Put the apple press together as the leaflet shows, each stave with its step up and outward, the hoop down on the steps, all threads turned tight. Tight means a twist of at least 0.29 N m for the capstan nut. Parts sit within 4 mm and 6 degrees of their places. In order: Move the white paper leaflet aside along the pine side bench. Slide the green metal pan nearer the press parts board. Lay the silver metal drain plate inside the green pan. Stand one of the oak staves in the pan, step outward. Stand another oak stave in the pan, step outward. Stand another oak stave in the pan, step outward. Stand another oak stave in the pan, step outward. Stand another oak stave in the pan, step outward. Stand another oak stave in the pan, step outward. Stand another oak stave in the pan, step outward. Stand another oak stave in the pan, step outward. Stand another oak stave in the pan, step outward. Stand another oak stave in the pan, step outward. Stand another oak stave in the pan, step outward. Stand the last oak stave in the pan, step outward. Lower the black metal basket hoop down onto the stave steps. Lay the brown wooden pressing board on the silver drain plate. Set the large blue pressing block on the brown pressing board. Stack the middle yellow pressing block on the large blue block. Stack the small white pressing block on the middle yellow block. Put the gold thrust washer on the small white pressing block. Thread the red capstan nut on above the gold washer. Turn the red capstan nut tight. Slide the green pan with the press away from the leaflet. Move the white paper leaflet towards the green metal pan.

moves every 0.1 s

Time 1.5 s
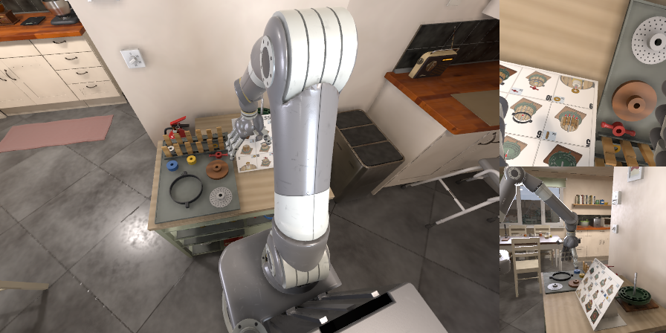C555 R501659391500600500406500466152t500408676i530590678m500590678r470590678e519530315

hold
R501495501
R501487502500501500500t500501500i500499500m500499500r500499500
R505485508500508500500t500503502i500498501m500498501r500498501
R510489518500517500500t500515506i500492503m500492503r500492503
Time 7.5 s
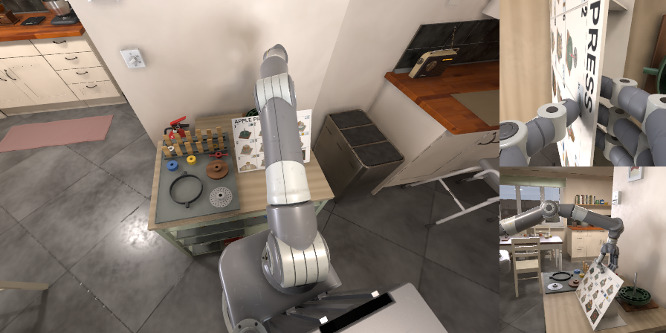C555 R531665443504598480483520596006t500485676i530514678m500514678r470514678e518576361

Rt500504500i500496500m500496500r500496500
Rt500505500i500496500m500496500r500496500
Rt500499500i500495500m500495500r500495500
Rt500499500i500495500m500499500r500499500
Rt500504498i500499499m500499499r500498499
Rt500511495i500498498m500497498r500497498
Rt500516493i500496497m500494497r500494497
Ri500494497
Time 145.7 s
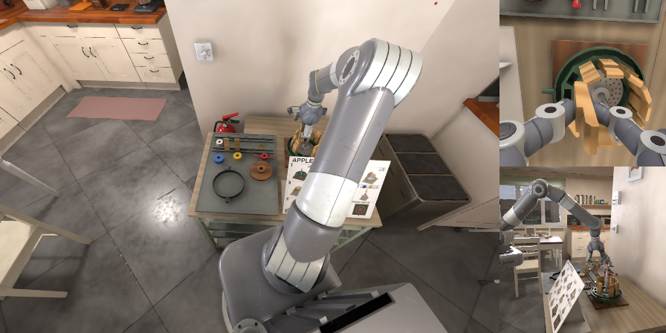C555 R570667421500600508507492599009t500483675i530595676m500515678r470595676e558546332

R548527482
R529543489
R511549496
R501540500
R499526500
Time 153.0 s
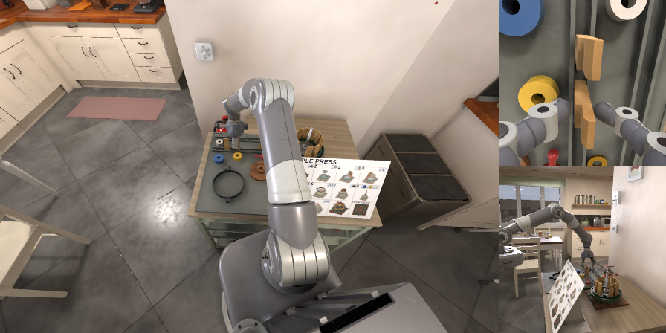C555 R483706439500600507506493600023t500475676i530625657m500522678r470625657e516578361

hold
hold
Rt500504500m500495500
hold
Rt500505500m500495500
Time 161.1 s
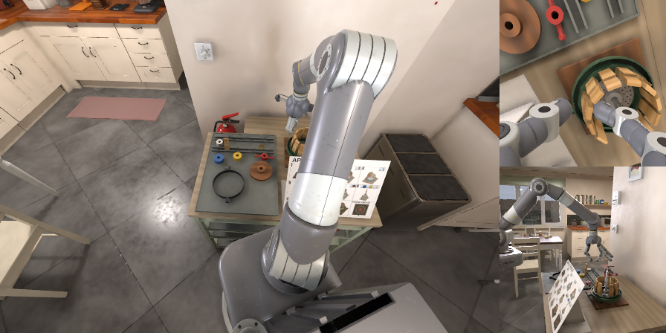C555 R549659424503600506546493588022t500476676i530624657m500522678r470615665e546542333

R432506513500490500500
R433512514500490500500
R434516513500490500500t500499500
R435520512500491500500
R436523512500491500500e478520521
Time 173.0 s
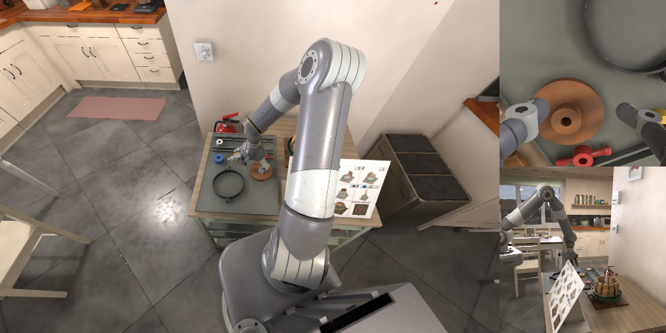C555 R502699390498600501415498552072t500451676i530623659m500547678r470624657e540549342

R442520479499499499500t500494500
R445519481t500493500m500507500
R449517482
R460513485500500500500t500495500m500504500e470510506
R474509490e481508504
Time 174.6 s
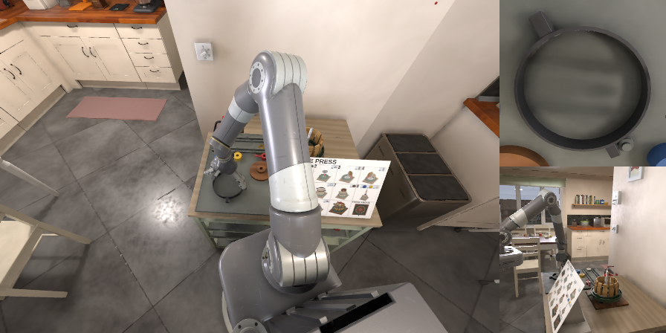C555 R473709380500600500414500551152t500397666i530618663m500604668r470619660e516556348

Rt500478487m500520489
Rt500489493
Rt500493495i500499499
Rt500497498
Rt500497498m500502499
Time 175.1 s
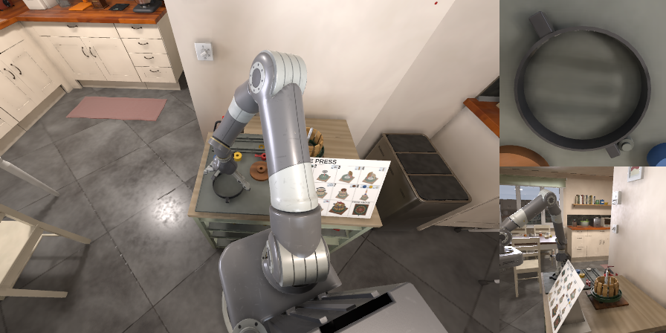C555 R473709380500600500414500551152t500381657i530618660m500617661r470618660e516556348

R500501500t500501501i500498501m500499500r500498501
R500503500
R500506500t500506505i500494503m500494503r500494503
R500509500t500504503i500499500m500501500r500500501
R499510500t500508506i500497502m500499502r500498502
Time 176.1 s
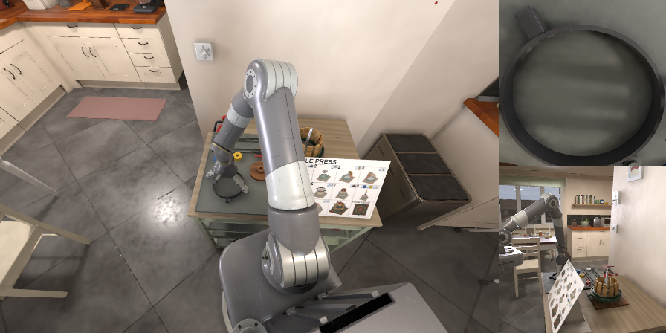C555 R473717380500600500414500551152t500392666i530606668m500604670r470604669e513562351

R500505500i500494504
R500503500t500505503i500498501m500496502r500498501
Rt500502501i500498501m500499500
Rr500499500
R500499500t500506504i500493504m500494504r500492505
Rt500510507i500489507m500490507r500489507
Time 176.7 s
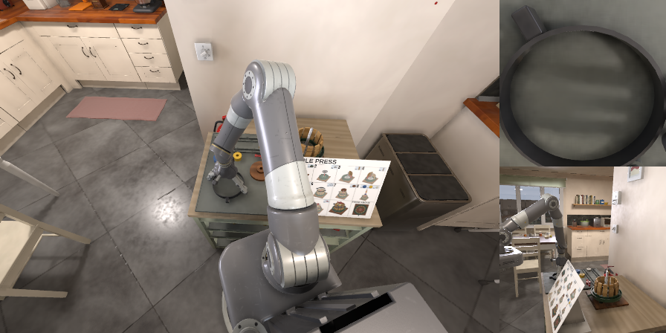C555 R473718380500600500414500551152t500397669i530601671m500600672r470600672e512563352

Rt500510506m500490506
Ri500491505m500495503r500496503
Rt500501500i500496502m500499500r500495501
Ri500496501
Rt500508504i500499501m500493503r500496502
Rt500517507i500495502m500489504r500495502
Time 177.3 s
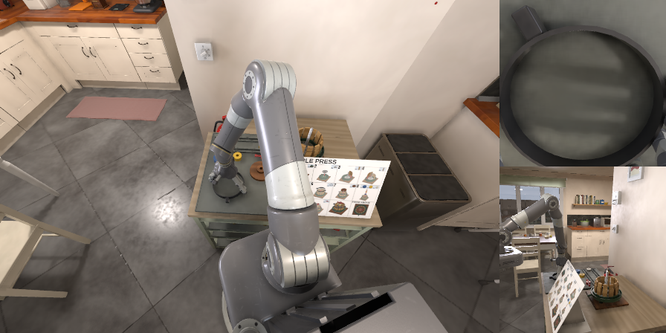C555 R473718380500600500414500551152t500402673i530590678m500595676r470589678e512562352

Rt500524509i500492503m500486506r500492504
Rr500491503
Rt500523508i500491503m500484506r500490503
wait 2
R500495500
R501488501500501500500
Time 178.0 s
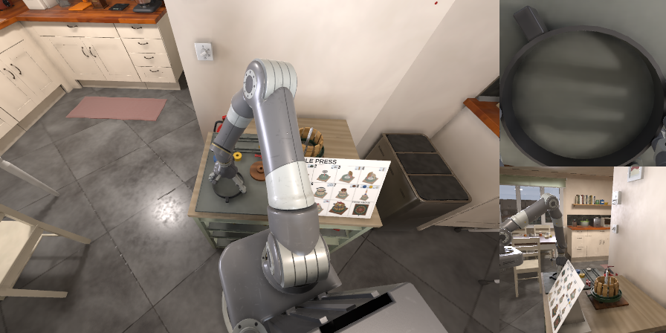C555 R473717380500600500414500551152t500404674i530589678m500594676r470588678e512562351

R507477504500504500500
R517469508500507500500
R532466516500513500500
R544467523500518500500
R549467525500521500500
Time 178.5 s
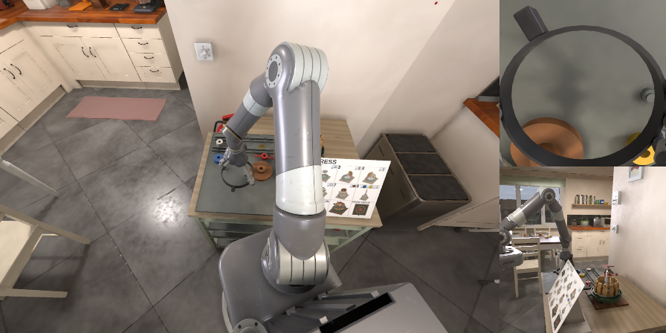C555 R489700388500600500428500570152t500405674i530589678m500595676r470589678e524552345

R549466525499521500500
R549467525499521500500e531487486
R550468526500521500500e527489486
R551469526500521500500e522491487
R551470526500522500500e518494489
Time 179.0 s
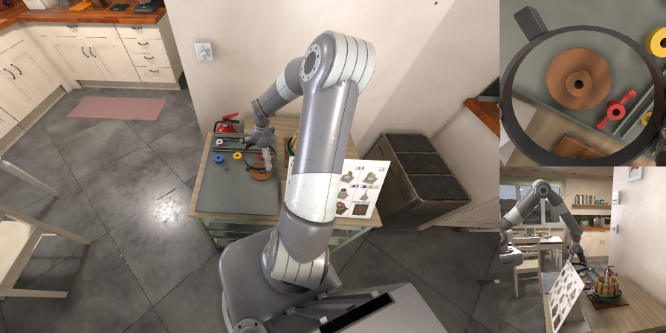C555 R516683402499600500462500593152t500405674i530589678m500595676r470589678e540544336

R552472526500522500500e516497492
R553473527500522499500e515500495
R553475527500522499500m500483506
R554478527500523500500
R554480528500523500500
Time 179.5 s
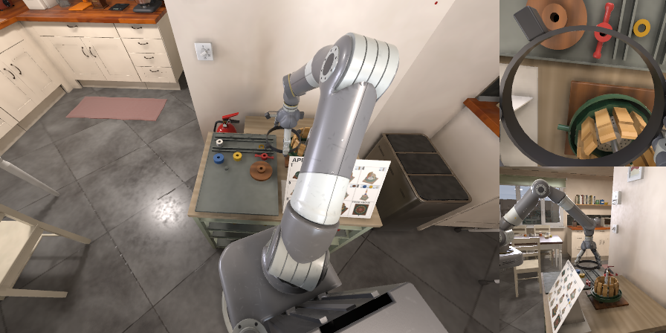C555 R546669417499600500505500600152t500405674i530589678m500595676r470589678e548545334

R555481528500523500500
R554482528500523500500
R555485528501523499500
R554496527501522499500
R549510525501520499500
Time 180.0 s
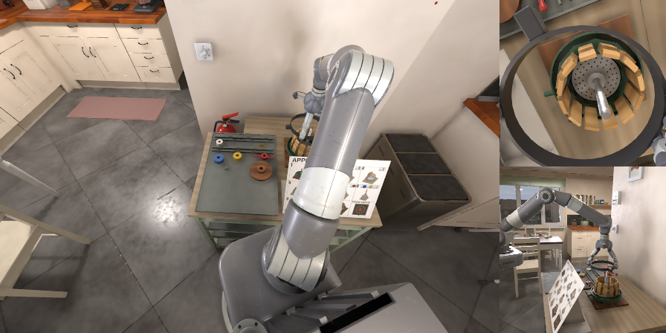C555 R576663432499600500547501588152t500405674i530589678m500595676r470589678e556554342

R533530517500514500500
R515543508500507500500e513527515
R504537502501502499500
R500522500
R498509499
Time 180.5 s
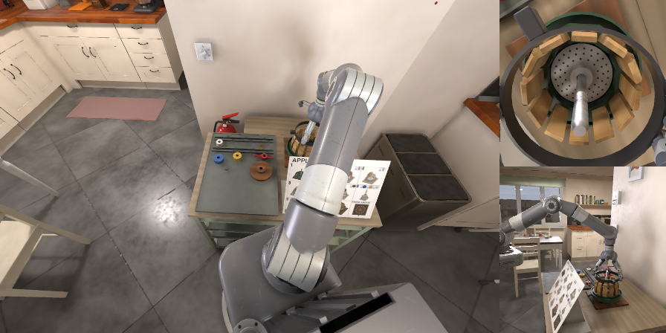C555 R583680435499600500556501583152t500405674i530589678m500595676r470589678e561567349

R498503499m500482506
hold
hold
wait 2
R499503500500501500500
R499507499500502500500
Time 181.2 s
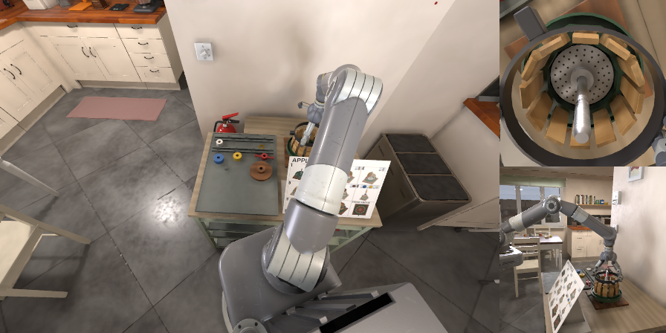C555 R582682435499600500557500582152t500405674i530589678m500594676r470589678e561568350

R499509499
R500508500
R500508500
R500508500
R500508499
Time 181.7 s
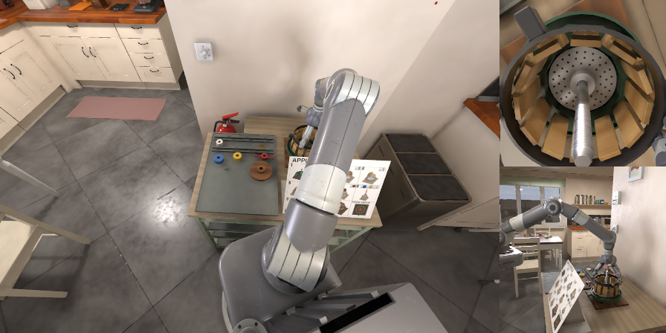C555 R582687435499600500557500582152t500405674i530589678m500594676r470589678e561570351

R500508499
R500508500
R500507500i500492503m500481507
hold
hold
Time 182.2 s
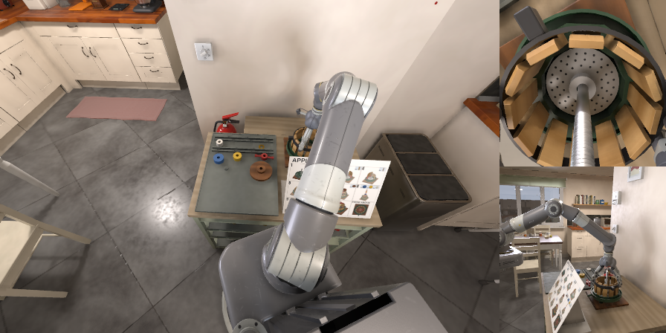C555 R582691435499600500557500582152t500405674i530589678m500594676r470589678e562572352

hold
R500499500
R500500500t500516506i500494502m500486505r500493502
Rt500505502i500498501m500495502r500498501
Rt500499500i500501500m500501500r500501500
Rt500498499i500502499m500502499r500502500
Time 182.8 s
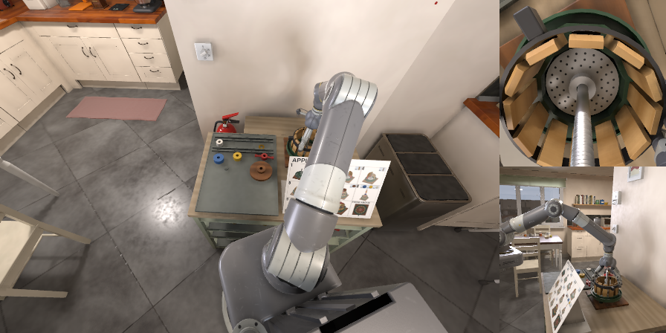C555 R582691435499600500557500582152t500403673i530590678m500595676r470589678e562572352

Rt500498499i500503498m500503498r500503499
Rt500497498i500505498m500504497r500504498
Rt500490493i500512493m500510493r500512493
Rt500492494m500506495
Rt500495497m500504498
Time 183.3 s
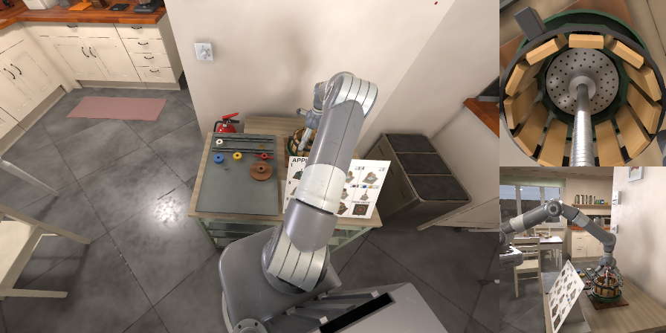C555 R582691435500600500557500582152t500396669i530600673m500603670r470599673e562572352

hold
R500499500
R500491500m500499500
R500480500t500502500i500499500m500498500r500499500
R498462498m500498500
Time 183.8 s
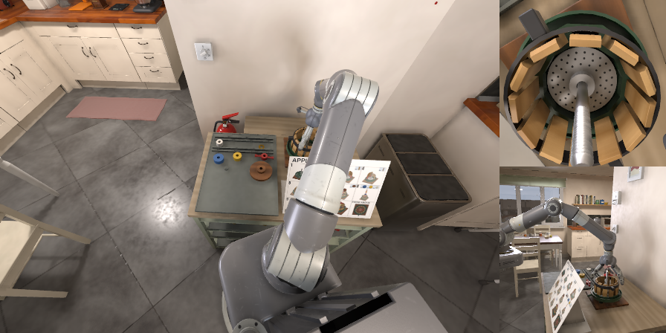C555 R582687435500600500557500582152t500395668i530602671m500603671r470602671e561570351

R495450497t500505503i500496503m500495503r500496503
R488452494500501500500i500499501m500498501r500498501
R483464491499502500500t500498499i500499501m500499501r500498501
R481477490499502500500t500503502i500495503m500497502r500494503
R480487490499502500500t500508505i500491505m500493505r500491505
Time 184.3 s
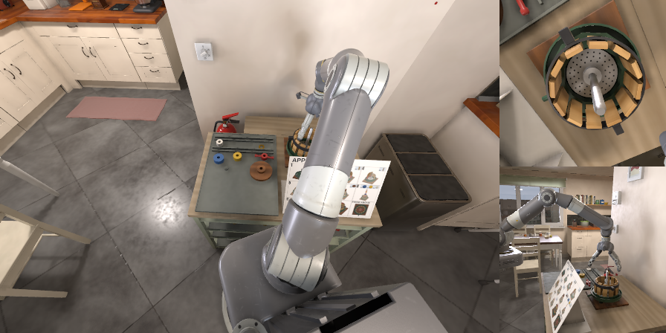C555 R576665432500600501559500581152t500398670i530600673m500600672r470599673e555556343

R480493489499502501500t500501501i500499501m500501500r500501500
R480496489500502501500t500507503i500497501m500497501r500499500e495488491
R481497490500502500500t500505503i500496502m500494503r500496502e495489491
R481497490500502500500t500510503i500491503m500488504r500489503
R480498490499502500500i500490502r500491503
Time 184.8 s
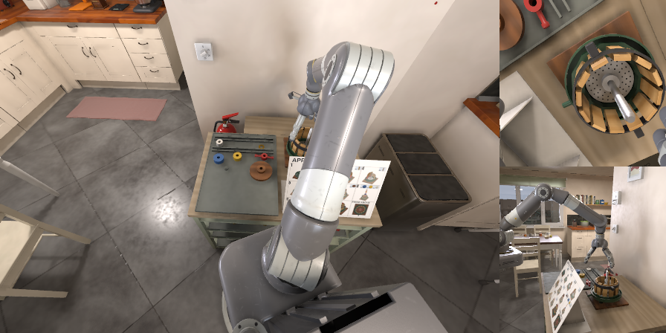C555 R565663426500600501562500578152t500406675i530592677m500592677r470591677e551549338

R480499489499502500500t500508501i500489501m500490501r500490501
R481500490500502500500t500501500i500494500
R481502490500502500500t500498500i500494500m500492500r500491500
R480504490500502500500t500505500i500495500m500495500
R480506489500502500500t500512500i500491500m500492500r500494500
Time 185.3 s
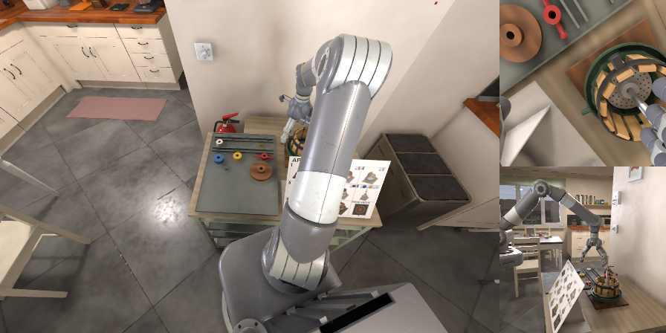C555 R554663420500600500565500576143t500411676i530579678m500578678r470578678e546545335

R481507489500502500500i500495500m500495500r500494500
R481509489500502501500t500510500i500492500m500492500r500494500
R481512490499502501500t500508500m500495500r500494500
R480514490500502500500t500508500i500491500m500492500r500491500
R480516490500502500500t500508499i500495500m500495500r500494500
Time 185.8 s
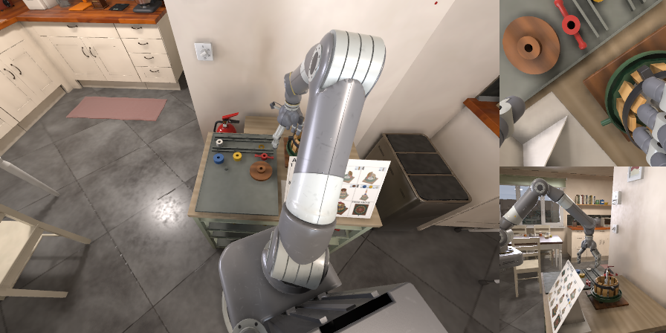C555 R543669414500600500568500573118t500427676i530568678m500569678r470569678e541543334

R481517489500502500500t500508499i500491500m500492500r500491500
R481520489500502500500t500507499i500494500m500495500
R481522490500502500500t500507500i500491500m500492500r500491500
R481523490500502500500t500507500m500495500
R481523489500502500500t500508500i500494500m500492500r500494500
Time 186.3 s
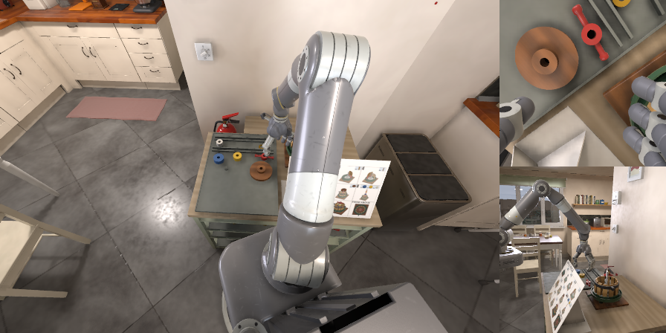C555 R532681409500600500571500570098t500437676i530558678m500559678r470557678e537544337

R480523489500502500500t500508500i500495500m500495500r500494500
R480522490500502500500t500508500i500491500m500491500r500494500
R481523490500502500500t500508500i500495500m500495500r500495500e494507509
R481524489500502500500t500508500i500492500m500492500r500491500
R482527490t500510500r500495500
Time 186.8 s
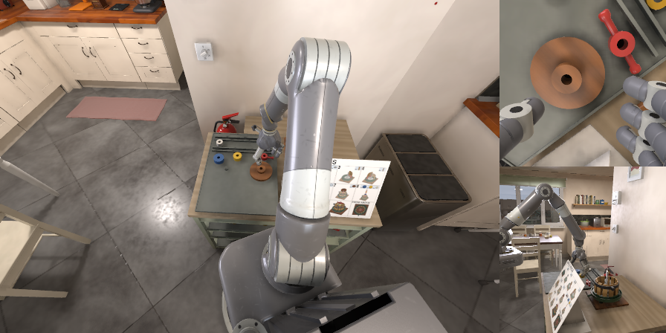C555 R522694403500600500574500567079t500448676i530549678m500550678r470549678e532548341

R484531491500501500500t500505500i500495500m500495500r500495500
R490528495t500505500i500495500m500495500r500496500
R497521498t500502500i500499500m500499500r500498500
R500511499t500509499i500496500m500496500r500496500
R500503500t500503500i500499500m500498500r500499500
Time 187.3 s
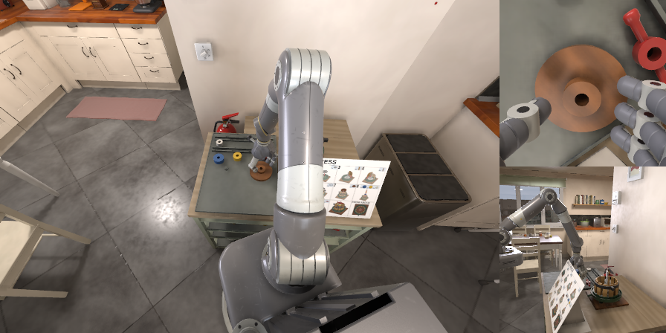C555 R517707401500600500574500567066t500455676i530543678m500545678r470544678e528555348

Rt500510499i500494500m500494500r500495500
Rt500498500i500499500m500499500r500499500
R500501500t500499500
R500506500i500501500m500499500r500499500
R500512500t500499500m500499500r500500501
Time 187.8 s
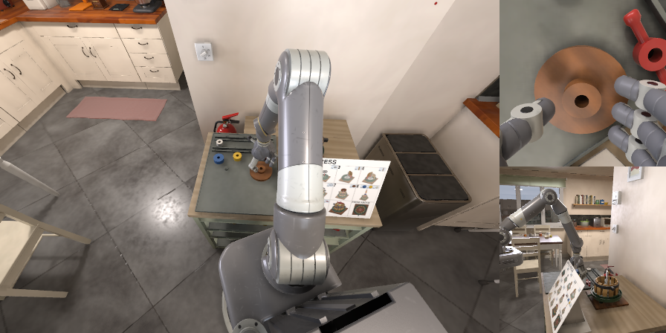C555 R517708401500600500574500567060t500458675i530541678m500542678r470541678e528556348

R500515500500501500500t500504500i500497500m500497500r500498500
R500514500t500501500i500498500m500498500
R500509499t500506499i500497499m500497499r500496499
Rt500499500i500499500m500499500r500499500
hold
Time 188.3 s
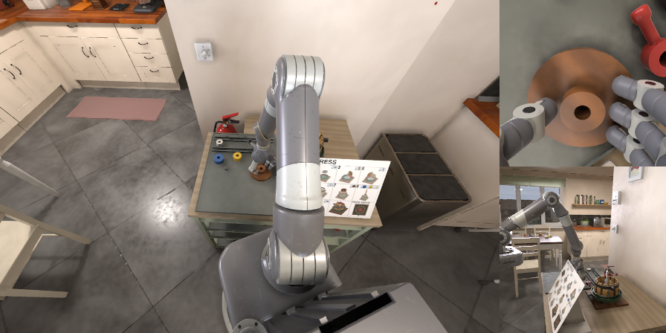C555 R517713401500600500575500566054t500461675i530538677m500538678r470538678e527559351

Rt500503501i500497501m500497501r500497501
Rt500511500i500489500m500488500r500488500
Rt500511500i500488500m500488500
Rt500512500i500488500m500487500r500487500
Rt500500501m500499499r500493500
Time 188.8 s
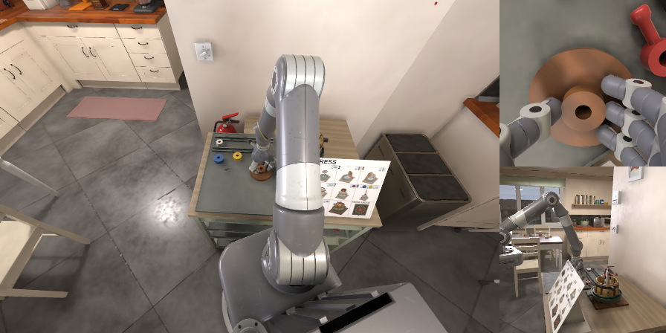C555 R517713401500600500575500566042t500467676i530526678m500532679r470526678e527559351

Rt500506498i500500499m500495498r500499499
Rt500513495i500498498m500490497r500498498
Rt500519493i500496497m500487496r500495497
Ri500495498r500495498
Rt500518495i500495499m500483496r500495499
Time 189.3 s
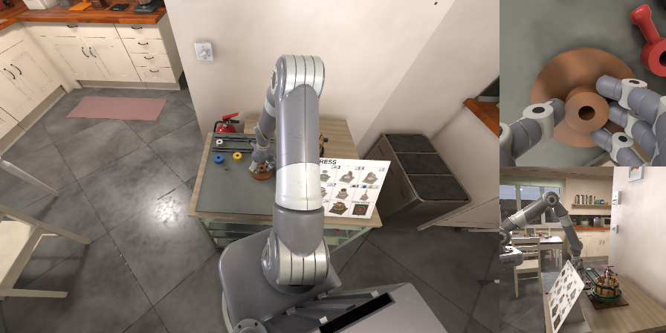C555 R517713401500600500575500566040t500471675i530521675m500535678r470520676e527559351

Rt500515496m500481496
Rm500480496
Rt500515495i500498500m500479495r500498500
R500499500
R500494500t500516495i500498500m500478495r500497500
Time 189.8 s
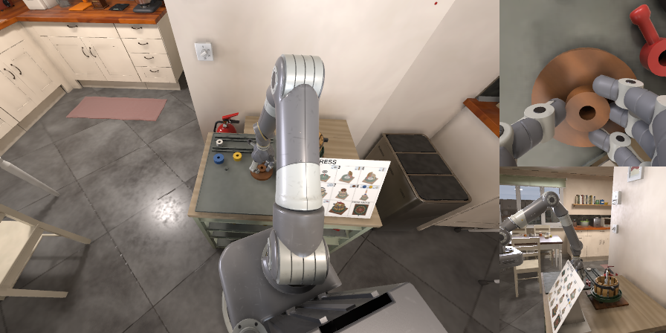C555 R517713400500600500575500566040t500472675i530519675m500536679r470518676e527559351

R501486501
R507473504m500477495r500497499
R514461507
R525454513
R533450518
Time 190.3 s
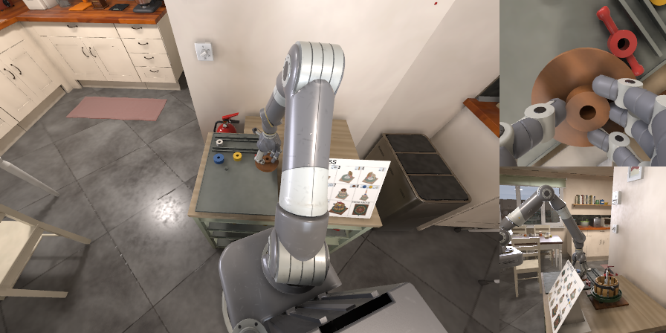C555 R525694405500600500575500566040t500472675i530518676m500536679r470517676e532550343

R536448520e522483480
R536449519
R538450520
R539452521
R544459524
